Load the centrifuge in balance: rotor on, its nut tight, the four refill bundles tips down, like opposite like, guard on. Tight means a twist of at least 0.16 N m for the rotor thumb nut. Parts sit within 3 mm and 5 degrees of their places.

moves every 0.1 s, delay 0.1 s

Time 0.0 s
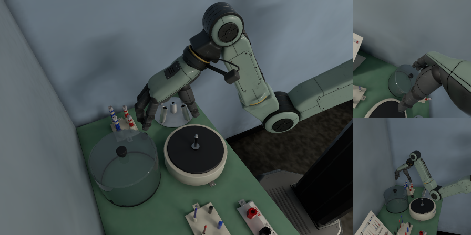C549 R493617348500600500403500474115t519487648i527625649m505626650r484626645e571629363

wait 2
Ri501500500m501500500r500488501
Ri502500500m502500500r500451492
Ri503500500m502500500r502429465
Rm502500500r503438437
Rr503470443
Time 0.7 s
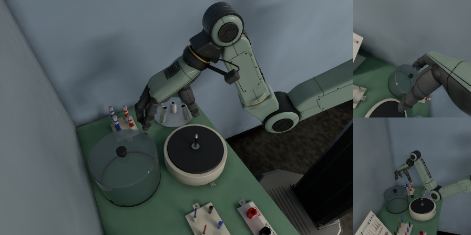C549 R493617348500600500403500474115t519487648i529625649m507626650r483578637e571629363

hold
Rr500500491
Rr500500498
B501500497
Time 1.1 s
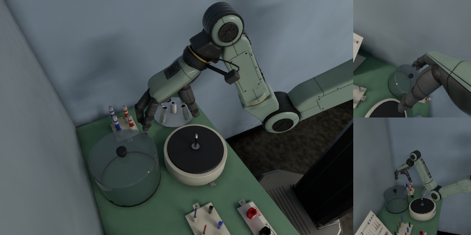C549 R493617348500600500403500474115t519487647i530625649m508626650r486548580e571629363

B503500489
B507500478
B510500467
R498501502 B513500458
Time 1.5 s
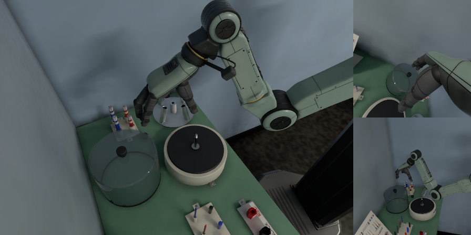C549 R490616356500600500402500479115t519487647i530625649m508626650r486548580e568629368

B515499451
B517499445
R501500501 B518499441
B519499439
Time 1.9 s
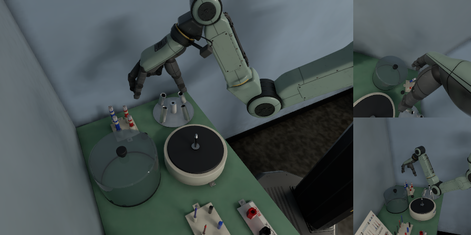C549 R483617383500600500400500494115t519487647i530625649m508626650r486548580e562629384

R500500501 B519499439
B518499441
B517499445
B515499452
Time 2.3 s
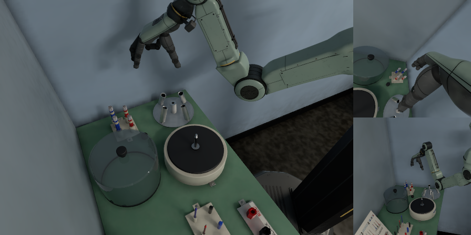C549 R480617413500600500401500511115t519487647i530625649m508626650r486548580e559629398

B512499460
R500499498 B510499468
B507500478
B503500489
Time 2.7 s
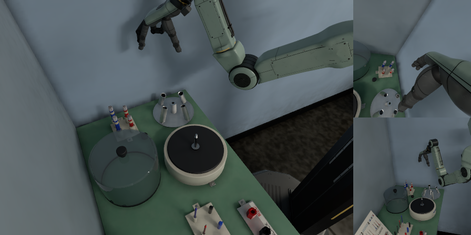C549 R482617436500600500403500524115t519487647i530625649m508626650r486548580e558629411

R500500498
hold
hold
hold
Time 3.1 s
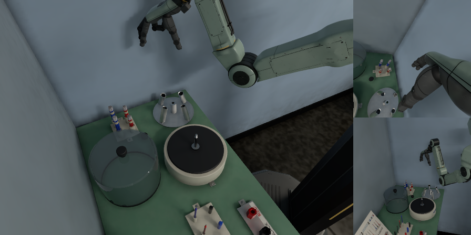C549 R482617439500600500403500526115t519487647i530625649m508626650r486548580e558629413

R500502501i500499500
R502512502t500504501i500494501m500496500
R505525503500499500500t500507501i500491501m500493500
R507541504500495501500t500510501i500489500m500490500
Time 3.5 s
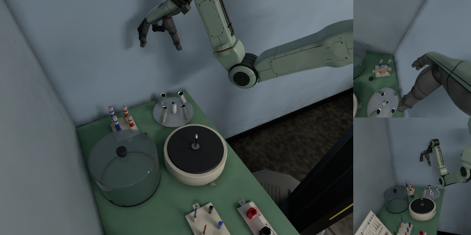C549 R483619440500600500403500526115t519488648i530623650m508625650r486548580e559630413

R509552506500492501500t500510500i500489500m500489500
R511558508500490501500t500510500i500489500m500489500
R511560508500489501500t500511500i500490500m500489500
R511560507500488501500t500511500i500489500m500489500
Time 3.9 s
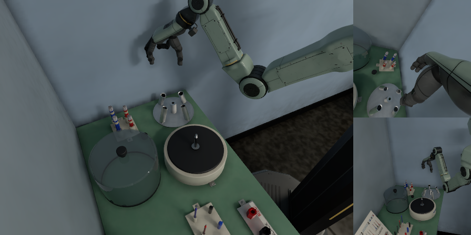C549 R486640442499600500401499515091t520500649i530609650m508612650r486548580e571642410

R510560506500487502500t500512500i500489500m500489500
R508560505500488502500t500511500i501490500m500489500
R506558505500490501500t500510500i500495500m500495500
R504550503500493501500t500503500i500497500m500495500
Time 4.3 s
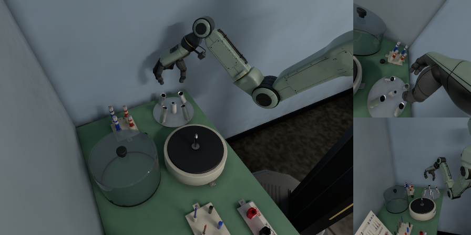C549 R491667445498600500400497495064t520514649i530595650m508598650r486548580e584651408

R503541502500497501500t500502500i500499500m500496500
R502529500t500501500i500497500m500498500
R501517500t500513498i500493499m500494498r500500497
R500508500t500502500i500500499m500499500r501500500
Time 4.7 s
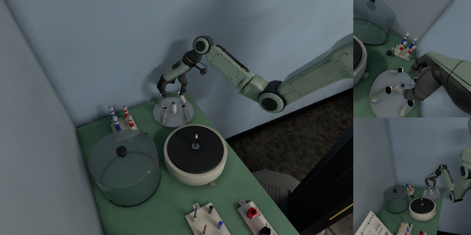C549 R492686446497600499401497489055t520518649i531592650m508593650r486548580e589655405

Ri500502500
Rr500500502
hold
R500502500t500502500i500499500m500498500
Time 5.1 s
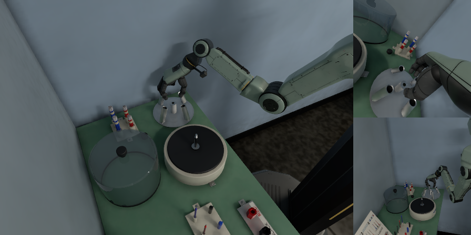C549 R492688446497600499401497489051t520521649i531592650m508592650r487548580e590655405

R499511500500499500500t500506500i500495500m500495500
R499521500
R499526500t500505500i500495500m500495500
R499527500t500504500i500495500m500495500
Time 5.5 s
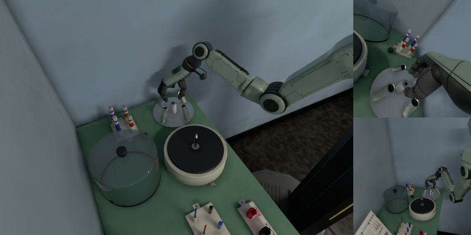C549 R492693446497600499401497488044t520525649i531588650m508588650r487548580e590655405

R500522499t500504500i500495500m500495500
R501515499t500504500i500495500m500495500
R500508500t500504500i500495500m500495500
Rt500504500i500495500m500495500
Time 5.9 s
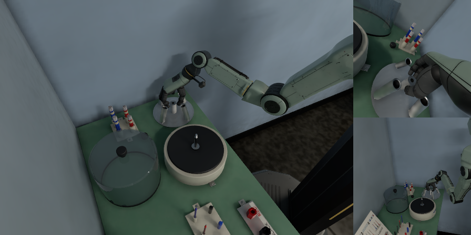C549 R491703446497600499401497488034t520530649i531582650m508582650r487548580e591656404

Rt500504500i500495500m500495500
Rt499500500i500495500m500495500
Ri500498500m501500500
Rt500512497i499495499m500495498r500500498
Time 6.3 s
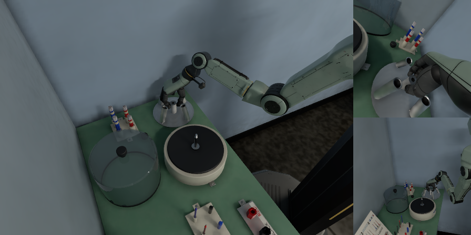C549 R491703446497600499401497488027t520531649i531577650m508577651r487548580e591656404

Rt502525493i499491497m500490496r500500496
R501500500t503534488i498486495m499485493
Rt503532489r500500496
Ri498485495m499484493r500500497
Rr500500497
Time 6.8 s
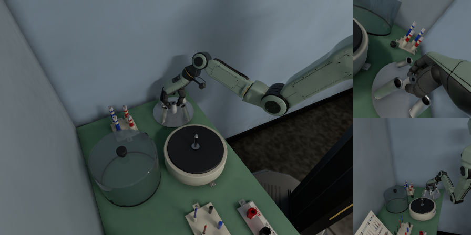C549 R492703446497600499401497488023t520535648i531576650m508577650r487548576e592656404

Rt503531489r500500497
Rr500501497
R500495500e500496500
R500487500r500501497e500488500
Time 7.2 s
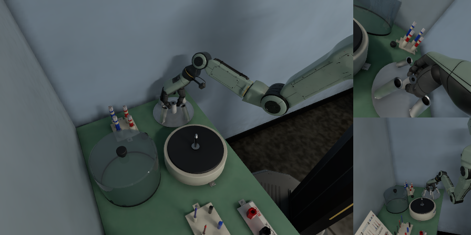C549 R492703446497600499401497488022t520535648i532575650m508577650r487549572e592656404

R499478500e500481500
R500471500e499478500
R501468500r500501498e499478501
R500472500e499479500
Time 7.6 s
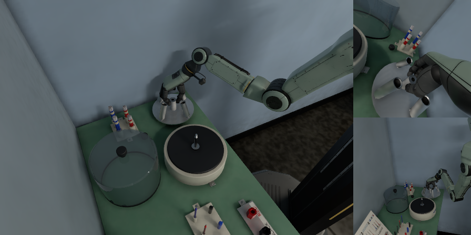C549 R491696446497600499401497488022t520535649i532575650m508577650r487550569e592649404

R500476500e499480500
R500479500r500501499e500481500
R500479500e500481500
R501479499e500481500
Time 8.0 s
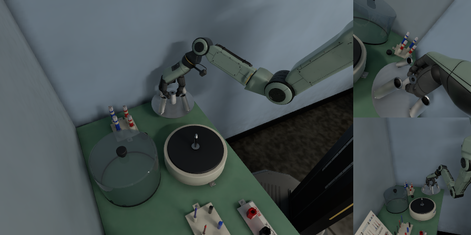C549 R491685446497600499401497488022t520535649i532575650m508577650r486551567e591638404

R501483499e501481499
R501491500e501487499
hold
hold
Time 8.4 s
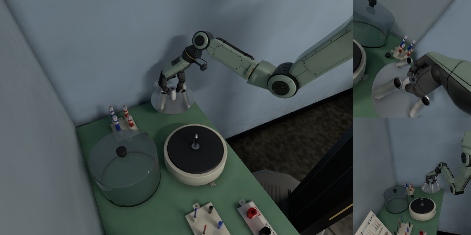C549 R492680446497600499401497488022t520535649i532575650m508577650r486551567e592632404

hold
hold
R503489491
R507481482500501500500
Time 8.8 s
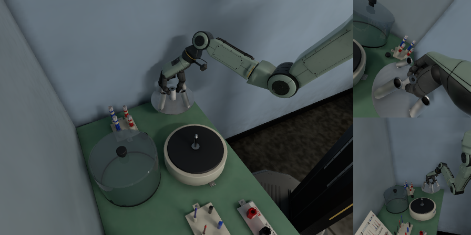C549 R491680446497600499401497488022t520535649i532575650m508577650r486551567e592633404

R512474470500503500500
R516469460500506500500
R518468454500508500500
R519471452500508500500
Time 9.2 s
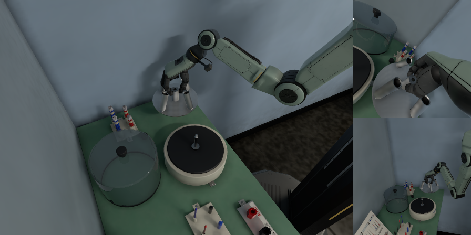C549 R496670433496600500400496493022t520535649i532575650m508577650r486551567e598637396

R519474451500509500500
R519476449499509500500
R520479448499510499500
R520482448500510499500
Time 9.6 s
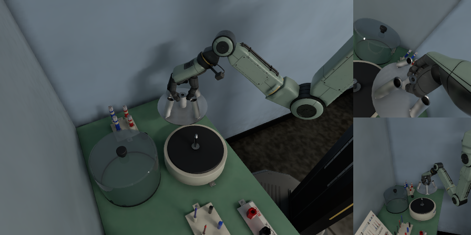C549 R504659412495600501400495507022t520535649i532575650m508577650r486551567e608641384

R520486449500511500500
R519491451499511500500
R516499458499509500500
R512506467499508500500
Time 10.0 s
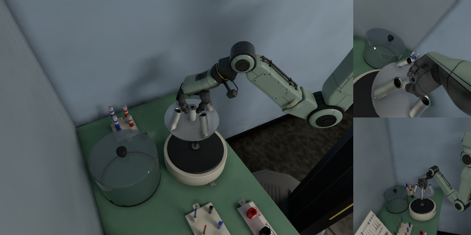C549 R512654389496600502403495524022t520535649i532575650m508577650r486551567e618643377

R508510480499505499500
R504510491t504531489i496485495
R501506498
hold
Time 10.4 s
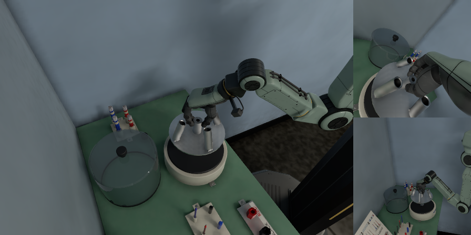C549 R515658379496600501405496532022t520535649i531575650m508577650r486551567e623643376

R501497500
hold
hold
hold
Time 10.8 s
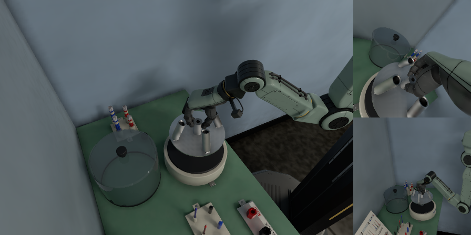C549 R515659379496600501405496531022t522535649i530576650m508576650r486551567e624643376

R500499500500496500500
R499501501499492500500
R500503501499492500500t501531489
R500505500499495500500
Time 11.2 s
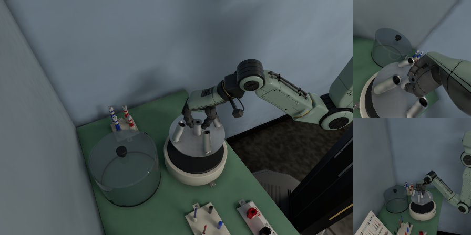C549 R515660379497600500403497525022t522535649i530576650m507576650r486551567e624643376

R501508500
R501510500
R501514500t500531489
R500518500
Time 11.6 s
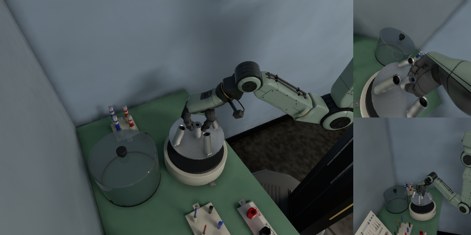C549 R515664379497600499402497521022t522535649i530576650m507576650r486551567e626643376

R500521500
R501521500
R501520500
R501517500500499501500
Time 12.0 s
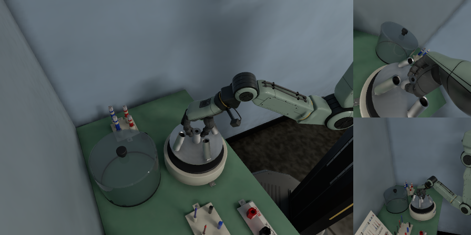C549 R515674379497600499402497521022t521535649i530576650m507576650r486551567e630643376

R501512500
R501508500t499531489
R501503500
hold
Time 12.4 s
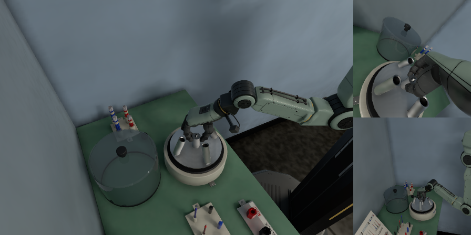C549 R515681379496600499402497520022t521535649i530576650m507576650r486551567e632643376

R500497500
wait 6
R501499500t500516496i499492498m500492497
R501500500t500501500i500499500m500499500
Rt500499500i500501500m500501500
hold
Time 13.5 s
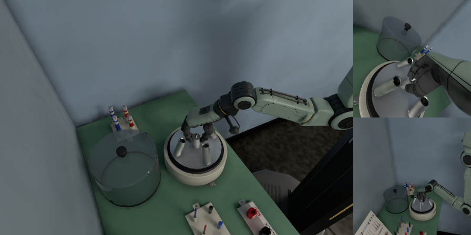C549 R515682379496600499402496520024t520534649i530576650m507577650r486551567e632643376

Rt500500499i500501499m500501499
Rt500499500
Rt500495500i499504500m500504500r500500501
Rt500492500i500509500m500508500r500498506
Rt499494500i500510500m501508500
Ri501505500m501504500r500499506
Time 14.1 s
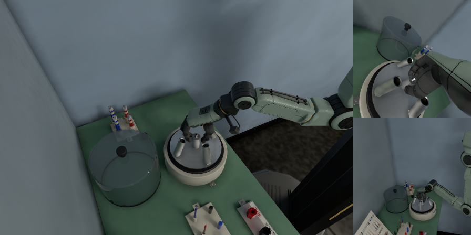C549 R515682379496600499402496520035t520528649i530582650m507582650r487551569e632643376

R500499500t499500500i501500500r500499507
R500489500t500497500i500501500m500502500r500499506
R498476501i500502500m500503500
R487467505502498500500r500500502
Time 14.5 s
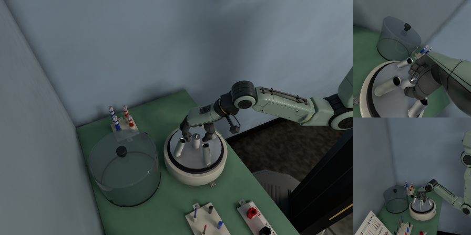C549 R515680379496600499402496520043t519525649i531587650m508587650r487549578e632643376

R473464511504494499500
R458476517506491499500
R447494522506490499500
R443508524506491500500
